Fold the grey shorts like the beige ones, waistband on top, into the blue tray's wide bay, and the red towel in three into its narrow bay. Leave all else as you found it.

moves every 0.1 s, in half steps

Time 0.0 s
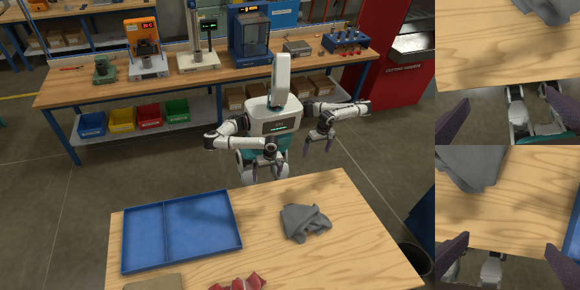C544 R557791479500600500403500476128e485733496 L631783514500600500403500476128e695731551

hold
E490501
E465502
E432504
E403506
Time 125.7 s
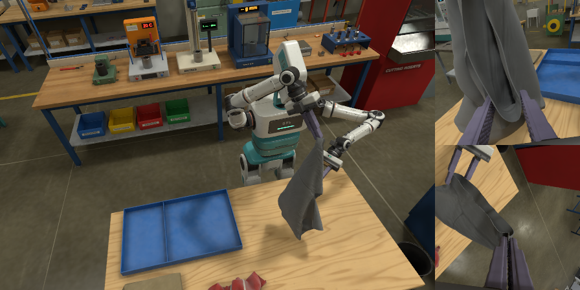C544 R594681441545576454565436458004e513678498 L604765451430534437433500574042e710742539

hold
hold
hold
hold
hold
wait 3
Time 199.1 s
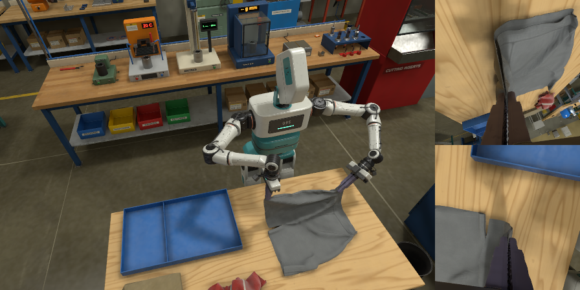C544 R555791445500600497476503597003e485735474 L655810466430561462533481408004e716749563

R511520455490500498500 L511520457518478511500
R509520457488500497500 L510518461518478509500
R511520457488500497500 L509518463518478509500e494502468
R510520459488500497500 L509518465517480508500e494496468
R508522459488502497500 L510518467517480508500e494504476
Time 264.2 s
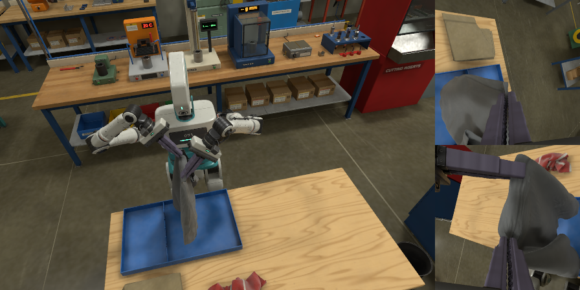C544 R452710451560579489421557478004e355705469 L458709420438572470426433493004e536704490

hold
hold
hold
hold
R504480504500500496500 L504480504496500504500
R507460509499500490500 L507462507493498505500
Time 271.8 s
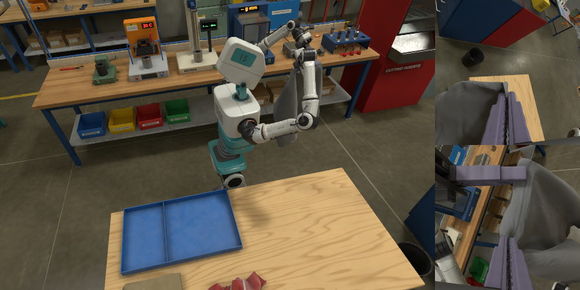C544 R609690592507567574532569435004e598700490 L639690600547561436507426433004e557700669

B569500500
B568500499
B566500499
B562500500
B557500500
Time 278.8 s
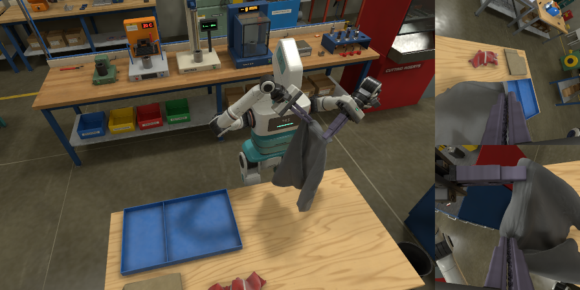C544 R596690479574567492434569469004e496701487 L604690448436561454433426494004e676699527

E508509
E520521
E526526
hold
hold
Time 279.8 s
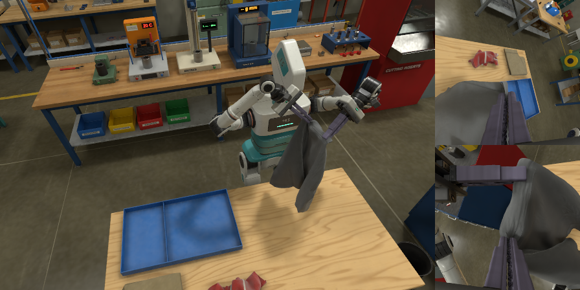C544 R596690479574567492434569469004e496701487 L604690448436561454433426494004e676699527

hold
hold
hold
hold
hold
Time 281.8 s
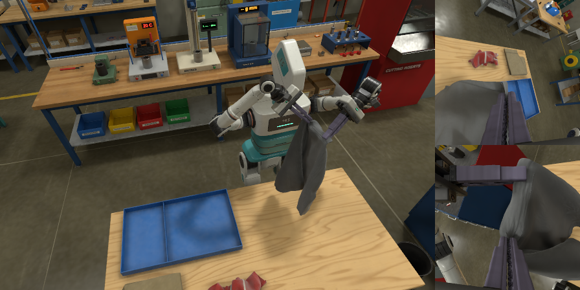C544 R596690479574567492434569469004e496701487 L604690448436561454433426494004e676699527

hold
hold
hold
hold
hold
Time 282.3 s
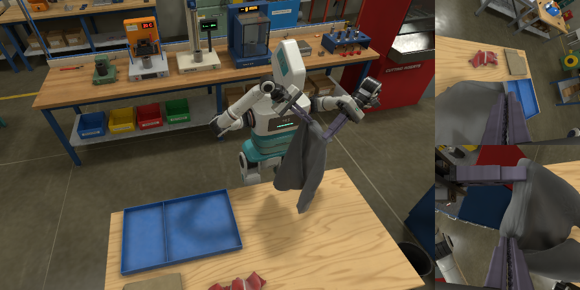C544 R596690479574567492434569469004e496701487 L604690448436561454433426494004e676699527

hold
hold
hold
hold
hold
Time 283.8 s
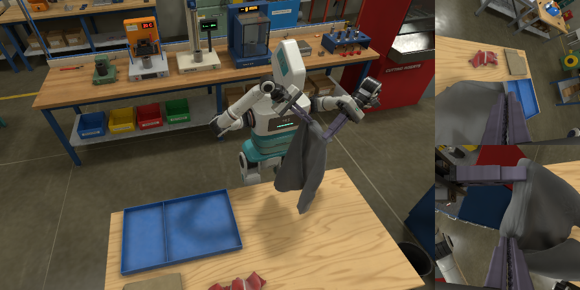C544 R596690479574567492434569469004e496701487 L604690448436561454433426494004e676699527

hold
hold
hold
hold
hold
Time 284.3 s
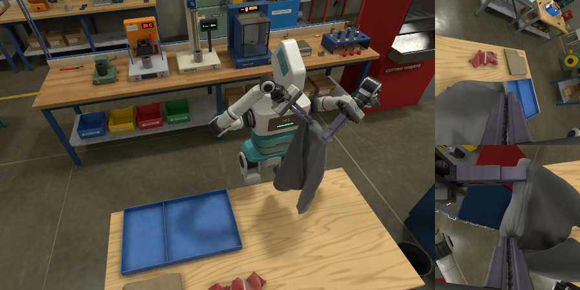C544 R596690479574567492434569469004e496701487 L604690448436561454433426494004e676699527

hold
hold
hold
hold
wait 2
R500516494
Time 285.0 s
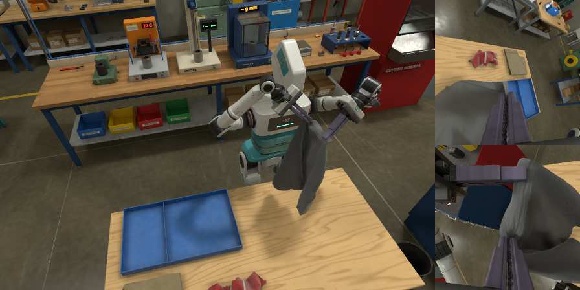C544 R596690479574567492434569469004e496701487 L604690448436561454433426494004e676699527

R498532485
R497538481
R498536483
R498538483
R498534485
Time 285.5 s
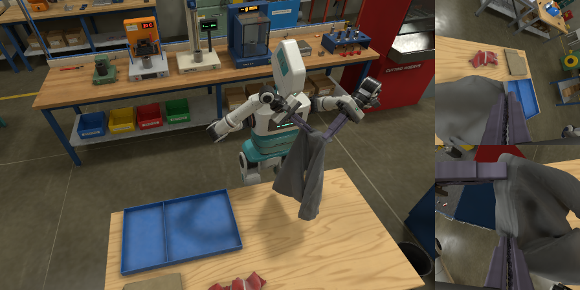C544 R596700474574567492434569469004e493707485 L604690448436561454433426494004e676699527

R498520491
hold
R500500500
hold
hold
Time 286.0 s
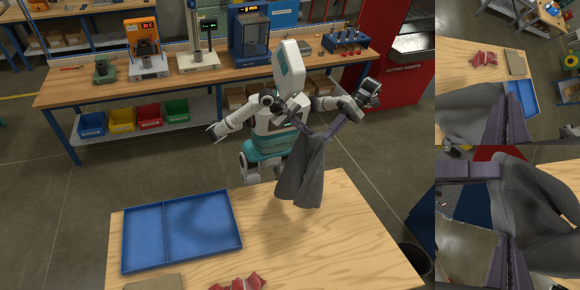C544 R595702473574567492434569469004e492709484 L604690448436561454433426494004e676699527

hold
hold
hold
hold
hold
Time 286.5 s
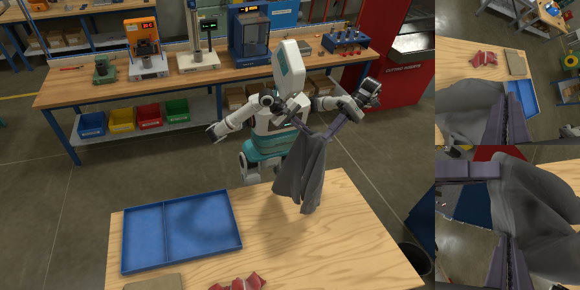C544 R595702473574567492434569469004e492709484 L604690448436561454433426494004e676699527

hold
R499500502500500500510
R499500502500500500504
R500500500500500500509
hold
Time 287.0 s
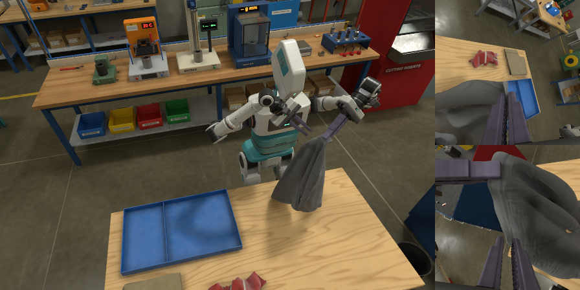C544 R595702473574567492434569469013e492709484 L604690448436562454433426494004e676699527

hold
hold
hold
hold
R500500500500500500506
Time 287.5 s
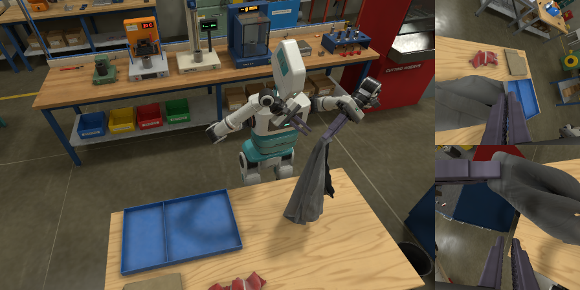C544 R595702473574567492434569469019e492709484 L604690448436561454433426494004e676699527

hold
R500500500500500500506
hold
hold
hold
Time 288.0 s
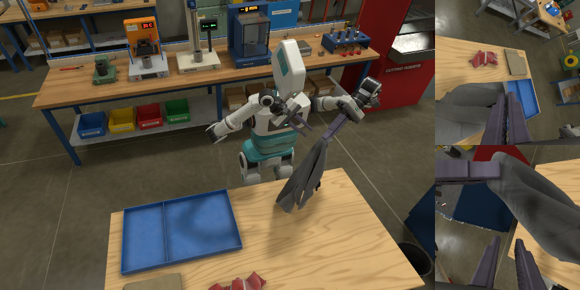C544 R595702473574567492434569469025e492709484 L604690448436561454433426494004e676699527

hold
hold
hold
hold
hold
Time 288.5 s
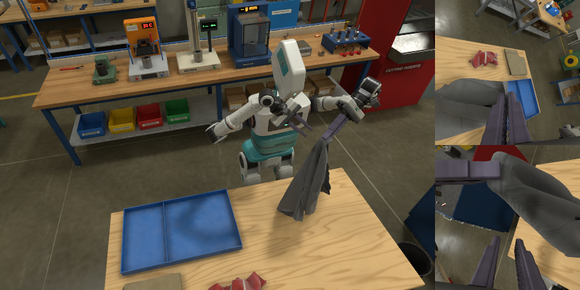C544 R595702473574567492434569469025e492709484 L604690448436561454433426494004e676699527

hold
hold
hold
hold
hold
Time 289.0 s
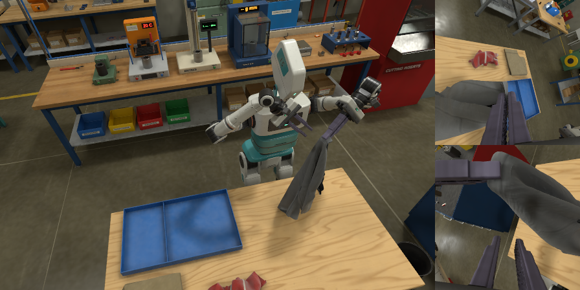C544 R595702473574567492434569469025e492709484 L604690448436561454433426494004e676699527

hold
hold
hold
hold
hold
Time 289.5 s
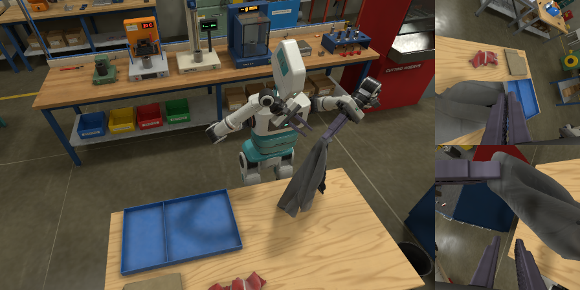C544 R595702473574567492434569469025e492709484 L604690448436561454433426494004e676699527

hold
hold
hold
hold
hold
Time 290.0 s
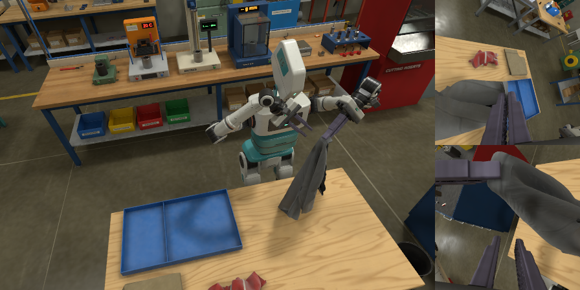C544 R595702473574567492434569469025e492709484 L604690448436561454433426494004e676699527

hold
hold
hold
hold
hold
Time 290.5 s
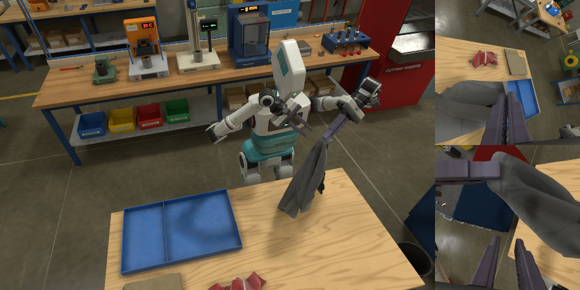C544 R595702473574567492434569469025e492709484 L604690448436561454433426494004e676699527

hold
hold
hold
hold
hold
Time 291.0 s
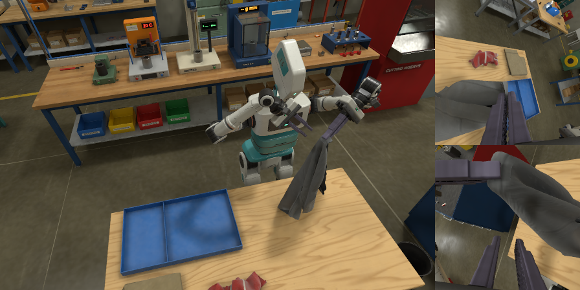C544 R595702473574567492434569469025e492709484 L604690448436561454433426494004e676699527

hold
hold
hold
hold
hold
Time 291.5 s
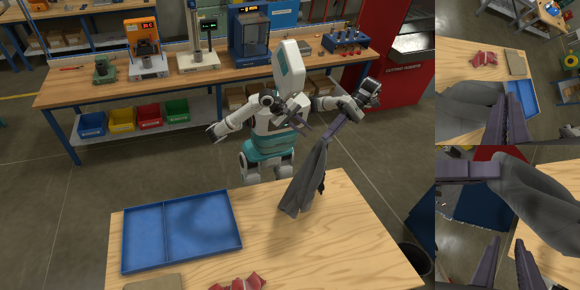C544 R595702473574567492434569469025e492709484 L604690448436561454433426494004e676699527

hold
hold
hold
hold
hold
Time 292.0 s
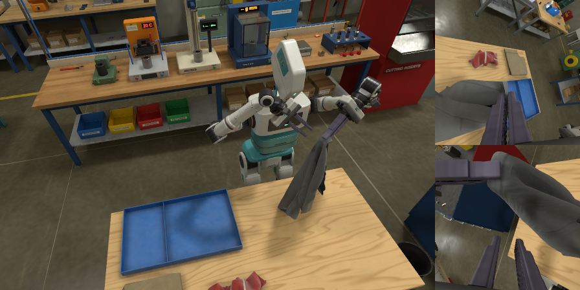C544 R595702473574567492434569469025e492709484 L604690448436561454433426494004e676699527

hold
hold
hold
hold
hold
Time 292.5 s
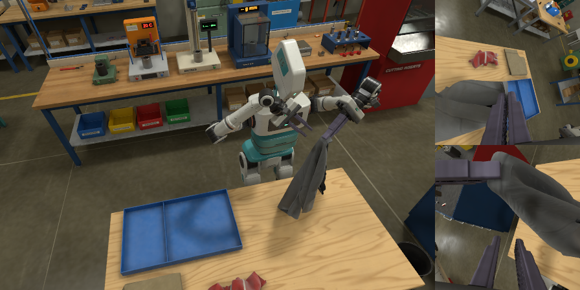C544 R595702473574567492434569469025e492709484 L604690448436561454433426494004e676699527

hold
hold
hold
hold
hold
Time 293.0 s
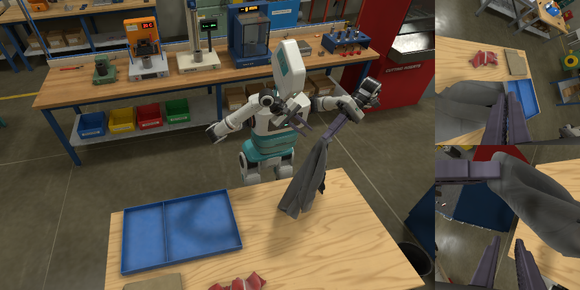C544 R595702473574567492434569469025e492709484 L604690448436561454433426494004e676699527

hold
hold
hold
hold
hold
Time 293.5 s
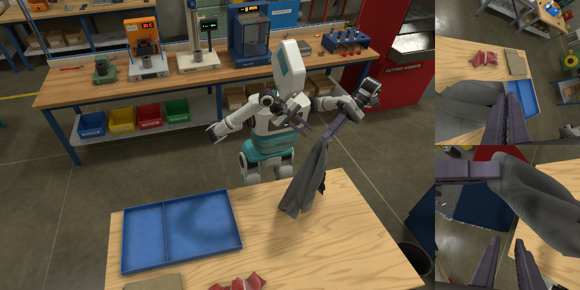C544 R595702473574567492434569469025e492709484 L604690448436561454433426494004e676699527

hold
R470508502496498499503 L508496502494504492500
R441516504492496498506 L517492505486508484500
R428518505490496497500 L517490507485508479500
R432518504492496498510e441530525 L517488507485508479500
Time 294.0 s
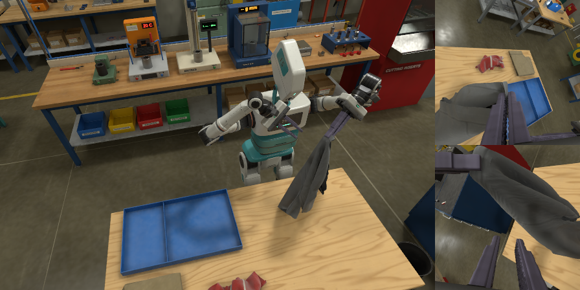C544 R584705474575565490436568464035e483714487 L607688449441565452425434504004e675698528

R441520503492496498500 L519490505485508479500
R446522502492496498503 L520490503484508481500
R452522501492496500500 L517492505484508481500
R458522501492494500503 L515492504485508479500
R469522500490494497500 L513492504485508479500
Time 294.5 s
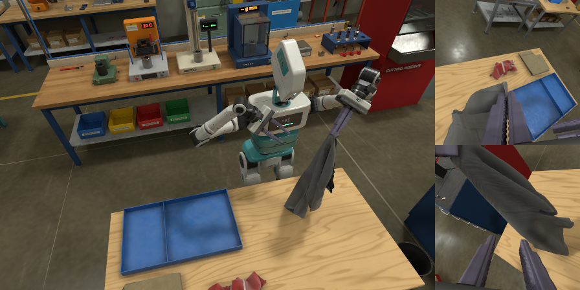C544 R570711474577562488440566456041e469723494 L612686450450568446415452519004e675695530

R476522498490496497500 L512492503485510479500
R484524498490496499500 L512492503487512480500
R490526497490494499505 L512492503487514480500
R493526496490494499500 L512492503489516480500
R491526493488494499500 L512492501489516480500
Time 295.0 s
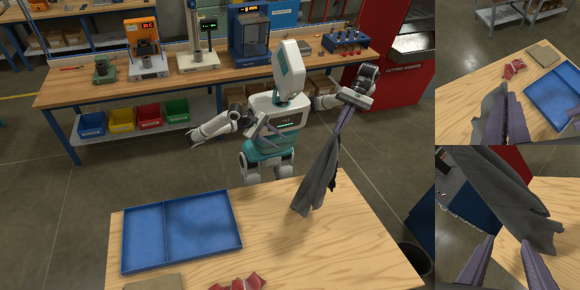C544 R567718473579560486443562446046e463730499 L615684451456570444411472535004e673693531

R491528493488496497500 L510492501489516480500
R493530494488496497505 L508494500489516480500
R494530492488494499500 L508492502489516480500
R496528493488494499500 L510492501489516480500
R498528493488494499500 L510492501489516480500
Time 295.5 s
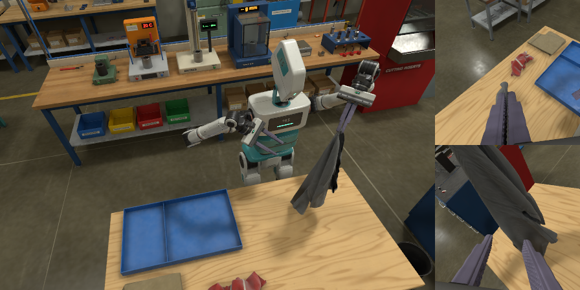C544 R565726471581556483448557436051e457735505 L618683451461572443414493550004e670691531

R496530493488496499504 L508494500489516480500
R496530491490496497500 L508494502487516480500
R498530493490494497503 L508494502487516480500e498488508
R500528494488494499500 L508492500489516480500
R500526494488496499500 L506494500489516480500
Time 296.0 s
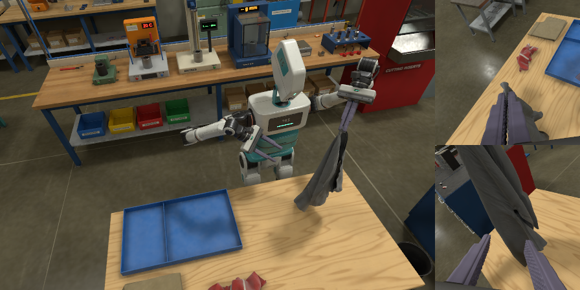C544 R565734469583552481452550428058e453739511 L620681451466573441423514563004e669689533

R498526493488496499500 L504496501489516480500
R500526494488494499500 L504494501489516480500
R502524494490496497500 L503494503491516481500
R504526495492498498504 L504494501491516479500
R504526495494498500500 L504496501493518479500
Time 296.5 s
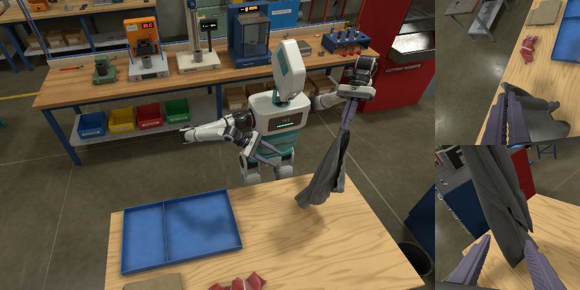C544 R565741467585549479456544422059e451741517 L621680451470574439439534571004e668688533

R504526495494498500500 L504496501493518479500
R507528496494498500500 L504496501493518479500
R507526496494498500500 L503494503493518479500
R505518497494498500500 L503494503496514484500
R502514499 L501496502496508491500
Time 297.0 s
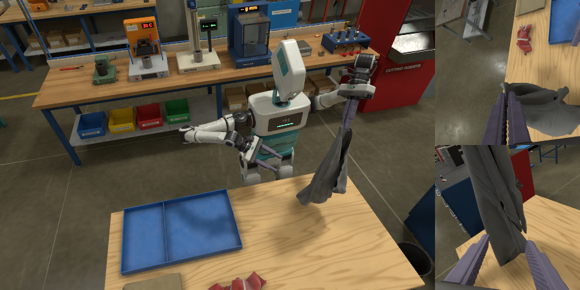C544 R567747466585548478457539419062e450741519 L622679452474576440457546577004e664686533

R504512499498498499500 L500498500496506493500
R504510499 L502498501496508493500
R505510497498500499500e501506498 L500498500498508491500
R507512498496498501500e503518490 L502498501496508491500e493494502
R506514500496498501500e506528487 L499496502495510488500e503498505
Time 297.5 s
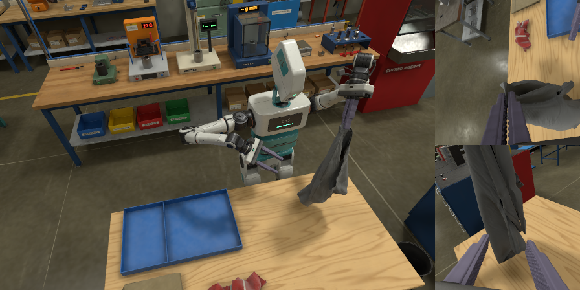C544 R568750465585548479458538417062e450743518 L622679452476576440466552579004e663686533

R504518499496498499500e505536491 L504496501495512488500e504500501
R505522495494498498500e504548493 L504498501496514484500
R506526493492498498503e507558491 L502498501495516482500
R504526495492498498500e513558489 L500496500495516480500
R505520497494500500500e508550494 L502496501493518479500
